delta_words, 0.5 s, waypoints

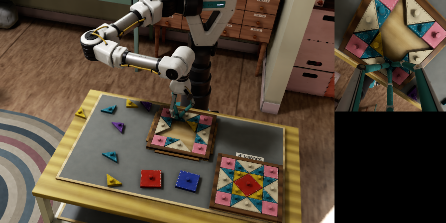R 99 1133 1168, 1 100 1, -100 1 9, 11, tips 0 -9 199, 10 4 198, -13 7 199. Base. Camera 1992, 3 69 72, 100 -5 0

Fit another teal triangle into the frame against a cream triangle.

R right 0 open 8t500494500i503502500m497502500 B500500500
